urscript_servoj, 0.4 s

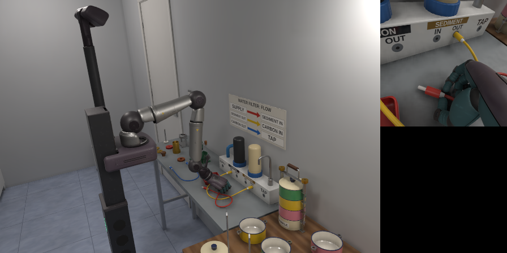R joints 4 81 -9 109 7 -51 51, 492 -100 820, 32 25 -91, 62 -78 0, 4, tips 18 32 105, 19 59 106, 6 43 73, -10 40 65, -21 39 58. Torso joints 872. Base. Camera -213 -1380 1701, 37 87 -32, 91 -41 -9
servoj([0.0778, 1.4056, -0.1513, 1.9001, 0.1213, -0.8831, 0.8825])
rq_move(246)
set_thumb([0.018, 0.032, 0.105])
set_index([0.019, 0.059, 0.106])
set_middle([0.006, 0.043, 0.073])
set_ring([-0.010, 0.040, 0.065])
set_little([-0.021, 0.039, 0.058])
set_torso([0.872])
set_base([0.000, 0.000, 0.0000])

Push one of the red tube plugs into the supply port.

servoj([0.0775, 1.4070, -0.1509, 1.8984, 0.1229, -0.8826, 0.8823])
rq_move(239)
set_thumb([0.017, 0.033, 0.106])
set_index([0.018, 0.061, 0.108])
set_middle([0.006, 0.043, 0.075])
set_ring([-0.010, 0.040, 0.066])
set_little([-0.021, 0.039, 0.060])
set_base([0.000, 0.000, -0.0001])
